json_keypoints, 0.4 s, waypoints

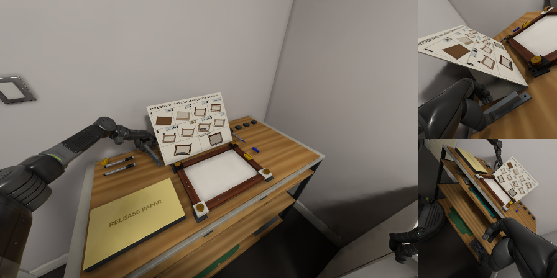R 287 -433 115, 2 0 -100, 55 84 1, 30, tips 15 24 124, 23 69 126, 6 69 125, -10 40 66, -22 39 59. L 643 405 74, 12 -11 -99, -76 63 -16, 22, tips 15 -28 124, 24 -66 125, 6 -66 125, -10 -40 65, -21 -39 59. Base. Head 8 30. Camera 133 12 533, 80 12 -58, 14 -99 -1
{"right": {"points": [284.8, -432.9, 234.5, 273.8, -453.3, 114.1, 301.0, -411.8, 114.9], "thumb": [14.9, 24.3, 124.1], "index": [23.5, 68.7, 125.7], "middle": [6.1, 69.3, 124.9], "ring": [-9.8, 39.8, 65.9], "little": [-21.5, 39.1, 59.4]}, "left": {"points": [628.5, 417.5, 192.7, 626.6, 417.9, 70.9, 658.9, 391.4, 77.7], "thumb": [15.2, -28.5, 124.0], "index": [23.8, -65.7, 125.5], "middle": [6.1, -65.9, 124.9], "ring": [-10.0, -40.2, 64.7], "little": [-21.4, -39.3, 58.7]}, "base": [0.0, 0.0, 0.000], "head": [0.141, 0.523]}

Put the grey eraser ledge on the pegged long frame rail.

{"right": {"points": [284.0, -432.8, 234.7, 273.0, -453.4, 114.3, 300.5, -411.4, 115.1], "thumb": [14.9, 24.0, 124.1], "middle": [6.0, 69.4, 124.8], "ring": [-9.9, 40.0, 65.5], "little": [-20.8, 39.0, 58.6]}, "left": {"points": [633.2, 416.4, 186.2, 630.6, 418.3, 64.2, 664.1, 390.7, 71.0], "thumb": [15.2, -27.2, 124.0], "index": [23.8, -66.0, 125.5], "middle": [6.1, -66.8, 125.0], "ring": [-10.2, -40.2, 66.0], "little": [-21.2, -39.2, 59.9]}, "base": [0.0, 0.2, -0.001], "head": [0.139, 0.523]}
